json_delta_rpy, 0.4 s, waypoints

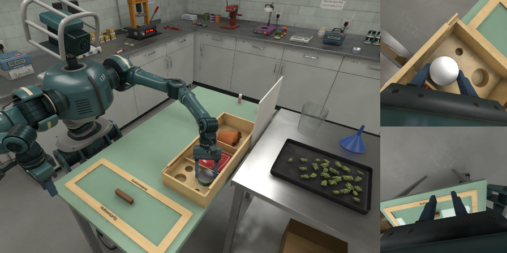R 327 -357 170, 0 0 -100, -100 0 0, 36. L 663 68 55, 22 -38 -90, -87 -49 0, 63. Base. Camera 961 -487 763, -45 67 -59, 83 56 0

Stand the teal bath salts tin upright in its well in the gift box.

{"right": {"position": {"x": -0.3, "y": 0.1, "z": 0.1}}, "left": {"position": {"x": 0.1, "y": 0.1, "z": -8.2}, "rotation": {"roll": 0.0, "pitch": -0.1, "yaw": 0.0}, "grip": 0.49}, "base": {"forward": 0.0, "left": 0.1, "turn_left": 0.0}}
